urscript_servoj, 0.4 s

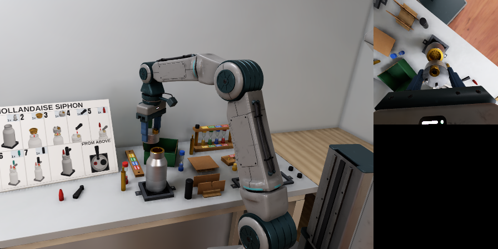R joints 67 20 10 86 -3 75 -17, 316 -443 221, 0 1 -100, 65 76 0, 59. Torso joints 488. Base. Camera 405 579 689, -19 -91 -38, -98 18 7
servoj([1.1721, 0.3531, 0.1688, 1.4936, -0.0590, 1.3063, -0.2892])
rq_move(117)
set_torso([0.488])
set_base([0.000, 0.000, 0.0000])

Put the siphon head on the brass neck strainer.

servoj([1.1796, 0.3265, 0.1670, 1.5447, -0.0542, 1.2813, -0.2981])
rq_move(142)
